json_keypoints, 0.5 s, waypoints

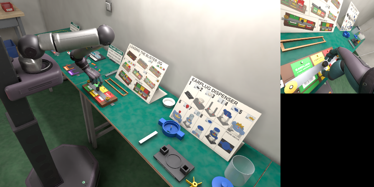R 398 59 889, -1 0 -100, 55 -84 -1, 37, tips 15 21 124, 24 73 125, 6 73 125, -10 40 66, -21 39 60. Base. Camera -114 -956 1683, 54 57 -62, 76 -65 5
{"arm": {"points": [398.8, 58.2, 1009.0, 382.7, 82.4, 889.2, 413.7, 35.1, 888.8], "thumb": [14.7, 21.0, 123.8], "index": [24.0, 72.6, 125.3], "middle": [6.3, 72.6, 124.7], "ring": [-9.9, 40.3, 65.9], "little": [-21.2, 38.8, 59.7]}, "base": [0.0, 0.0, 0.000]}

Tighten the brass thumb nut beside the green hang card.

{"arm": {"points": [398.8, 107.7, 1008.8, 370.5, 113.1, 889.0, 425.9, 103.2, 888.6], "thumb": [14.8, 20.4, 123.8], "index": [24.7, 73.4, 125.3], "middle": [6.3, 72.4, 124.7], "ring": [-10.0, 40.4, 65.9], "little": [-20.9, 38.8, 59.8]}, "base": [0.1, 0.1, 0.000]}
